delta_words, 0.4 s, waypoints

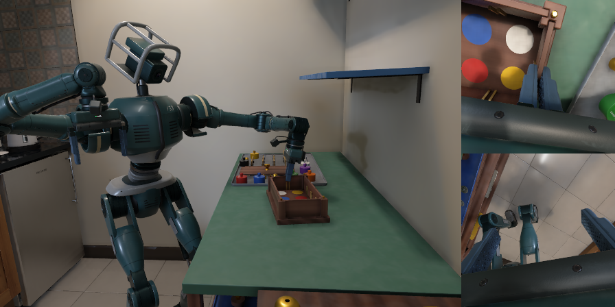R -352 173 822, 0 100 0, -80 0 -60, 110. L 208 373 1190, -20 98 0, -1 0 100, 5. Base. Camera 443, -1 22 98, 100 5 0

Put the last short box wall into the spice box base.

R right 0 L right 0 tipaway 0 open 10 B500500500
